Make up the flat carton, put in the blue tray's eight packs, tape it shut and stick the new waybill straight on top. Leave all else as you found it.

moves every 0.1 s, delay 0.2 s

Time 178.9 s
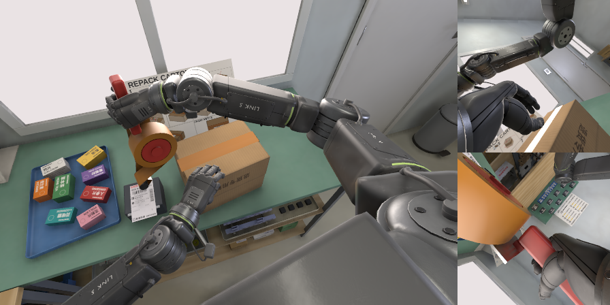C553 R433584346419519555445508417000t479513597i514524573m505524567r493519563l485522566e552583326 L486621318534566567472575440015t513474604i518447606m504447605r490446602l476446592e407615227 E474553

R515517497474517512500e521469512 L447509482491493503500
R516515496474519511500e516454520 L447509483491493503500
R519516498472522509500t497513498e512459518 L446510482490493503500
R523521502468527505500t499515498e508474510 L442510481489492503500
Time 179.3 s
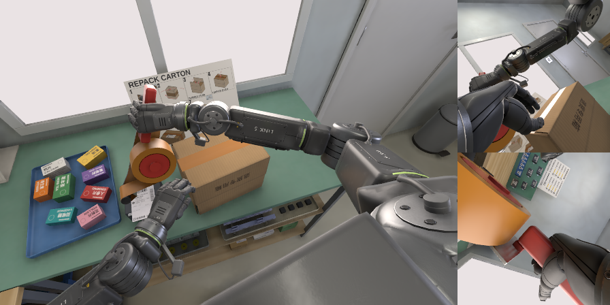C553 R439592348425521562434471431000t478511596i514524573m505524567r492519564l485522566e560589322 L469624310527574562475567430014t513474604i518447606m504447605r490446602l476446592e395608217 E474553

R526522500465529503500t499516499e506487504 L435511479488491503500
R529521498461529501500e506492501 L429512477487490504500
R532520496458528499500t497512498e509491501 L425513476487490504500l500499500
R536518496455526496500t496512497e512486501 L423514476487490504500r499498501
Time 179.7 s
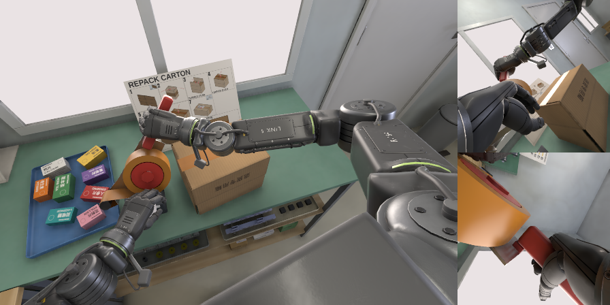C553 R446598348439536571425446462000t479514596i514524573m504524568r492519564l485522566e564579326 L450628305520581555479558421014t513474604i518447606m504447605r490447602l477446592e385597208 E474553

R540517498453523494500t496513497e516478502 L423514476486490504500
R544516503453520490500t497515497e520470502 L423513476486489504500
R546515506452517488500e523463502 L423513476486489504500
R548514509452515485500t498515498e521458502 L434511479488491504500
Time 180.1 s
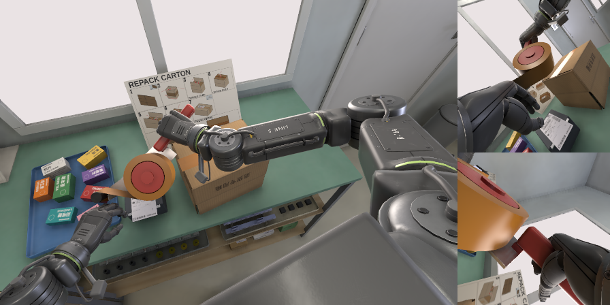C553 R457605348460567562420442512000t478511596i514524573m504524568r492519564l485522567e568576326 L426632298511589544485545412014t513474604i518447606m504447605r490447602l477445592e377582199 E474553

R549513510452514483500e520458501 L450508483491493503500
R540509508461511485500e513466501 L469505489494496502500
R525502504474506491500e508479500
Re501489501
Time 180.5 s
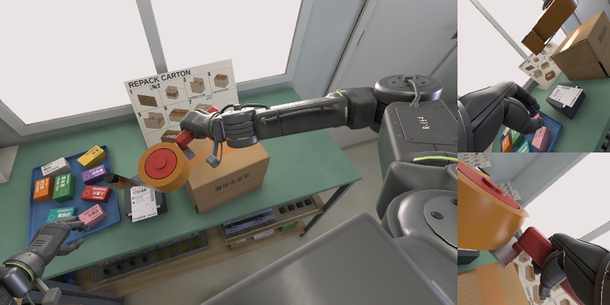C553 R473613349482595526419470550000t479514596i514524573m504524568r492519564l485522567e574565326 L404636291504595532493532406014t513474604i518447606m504447605r489446602l477445592e373569193 E474553

hold
hold
hold
hold
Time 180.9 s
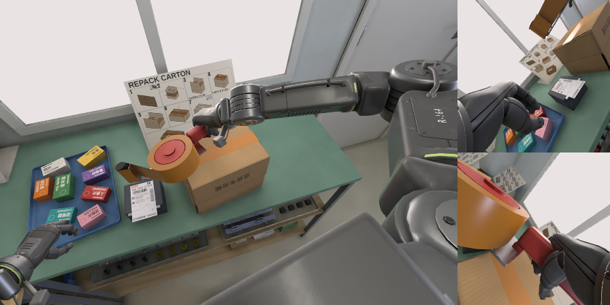C553 R479614349491599506420489559000t479514597i514525573m504524568r492519564l485522567e576560326 L400637289502596530495530405014t513474604i518447606m504447605r489446602l477445592e373567193 E474553

hold
hold
Rt496512497 L502500499
R500497499 L503500500
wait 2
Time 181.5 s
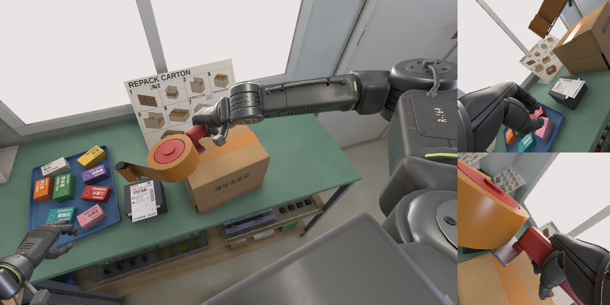C553 R479614349491599506420489559000t478513596i514525573m504524568r492519564l485522567e576559326 L400637290502596529495530405014t513474604i518447606m504447605r489446602l477445592e373567193 E474553

hold
R501498498
hold
R501496498
R502481499
R502462499t498516498
R503445499
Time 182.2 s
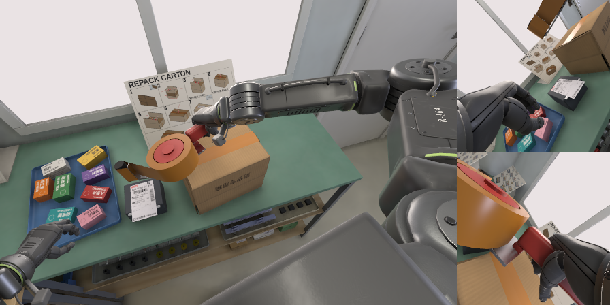C553 R479614349491599506420489559001t478511596i514525574m504524568r492519564l485522567e576559326 L400637290502596530495530405014t513474604i518447606m504447605r489446602l477445592e373567193 E474553

R502437499e504473500
R502435499e504473500
R502437499e503474499
R502452499e503480499
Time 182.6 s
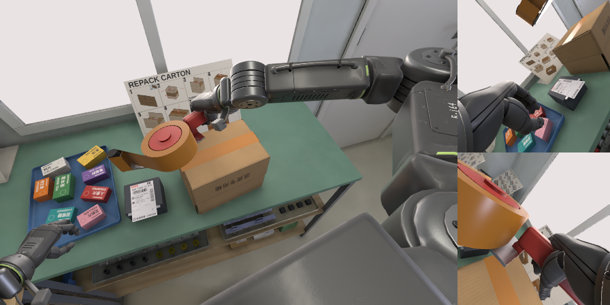C553 R479600350491599506420489559000t479513597i514525574m504524568r492520564l485522567e578554326 L400637290502596530495530405014t513474604i518447606m504447605r489446602l477445592e373567193 E474553

hold
hold
hold
hold
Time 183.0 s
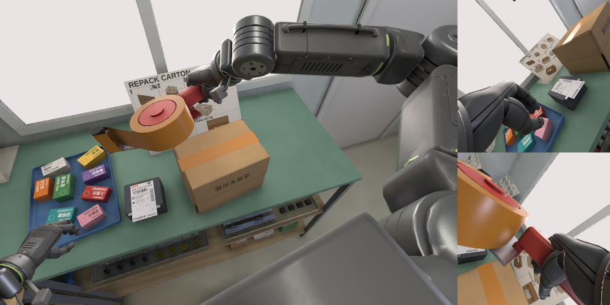C553 R480584350491599506420489559000t479514597i514525574m504524568r492519564l485522567e578547326 L400637290502596530495530405014t513474604i518447606m504447605r489446602l477445592e373568193 E474553

hold
R501498498498501502500
R501499498 L501501498
R501503498e501506499 L501505498e500506501
R501510499e500512500 L501511499e500513501
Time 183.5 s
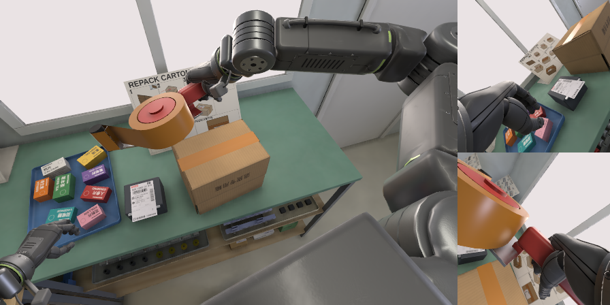C553 R480584350490599506420489559000t479514597i514525574m504524568r492519564l485522567e578546326 L400637290502596530495530405014t513474604i518447606m504447605r489446602l477445592e373567193 E474553

R501519499e500521500 L501519499e500521501
R501526499e500526500 L500527499e500527502
R501533499e500531500 L500534499e501533502
R501531499e500530500 L501532499e500532502
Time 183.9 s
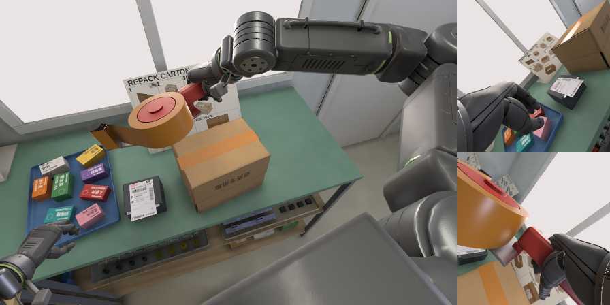C553 R480584350490599505420489560000t479514597i514525574m504524568r492519564l485522567e578547326 L400637290502596530495530405014t513474604i518447606m504447605r489446602l477445592e373568193 E474553

R501530499e500531500 L501531499e500532501
R501529498e500531500 L501530499e500531501
R501527498e500530500 L501529498e500530501
R501528498e500530500 L501530498e500530501
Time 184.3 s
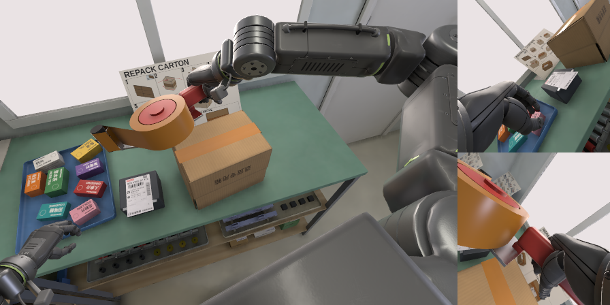C553 R480585350490599505420489560000t479514597i514525574m504524568r492519564l485522567e578548325 L400639290502596530495530405014t513474604i518447606m504447605r489446602l477445592e373570193 E474553

R501527499e500529500 L501528499e500530501
R501528499e500529500 L500529499e500530501
R501526499e500528500 L500527499e500529501
R501526499e500529500 L501528499e500529501
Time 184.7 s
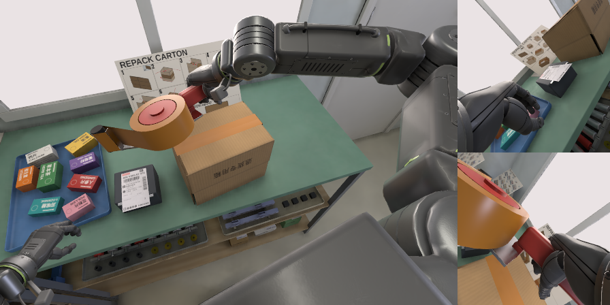C553 R480585350490599505420489560000t479514597i514525574m504524568r492519564l485522567e578547326 L400639290502596530495530405014t513474604i518447606m504447605r489446602l477445592e373568193 E474553

R501525499e500528500 L501527499e500528501
R501525499e500527500 L501526499e500528501
R501522499e500526500 L501523499e499526500
R500516498e500521500 L501516499e499520499
